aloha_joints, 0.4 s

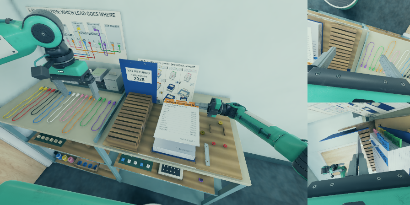R joints 56 36 -75 58 -13 64 -17, 703 -158 127, 9 100 -3, -7 -2 -100, 4. L joints 115 69 -94 124 109 -101 57, 435 323 379, 0 0 -100, 0 100 0, 110. Torso joints 705. Base. Camera 136 13 678, 70 11 -70, 16 -99 0
[2.006, 1.205, -1.633, 2.173, 1.897, -1.763, 0.995, 1.00, 0.976, 0.637, -1.303, 1.010, -0.219, 1.125, -0.291, 0.03, 0.705, 0.000, 0.000, 0.000]

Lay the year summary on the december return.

[2.006, 1.205, -1.633, 2.173, 1.896, -1.762, 0.995, 1.00, 0.953, 0.642, -1.314, 1.019, -0.208, 1.121, -0.250, 0.00, 0.705, 0.000, 0.000, 0.000]
